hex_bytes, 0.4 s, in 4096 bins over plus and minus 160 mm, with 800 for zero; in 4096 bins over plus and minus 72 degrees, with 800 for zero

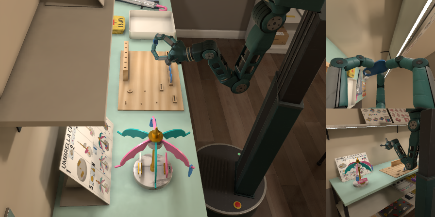R 21 783 1158, -85 -15 50, 39 -82 42, 30, tips 0 -25 136, 18 11 135, -21 12 136. Base. Camera 1183, 5 72 69, 100 -7 0

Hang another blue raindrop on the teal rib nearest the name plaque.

BFC6D546977F9ED4ECE5880080C7F4800800800800800800800800800
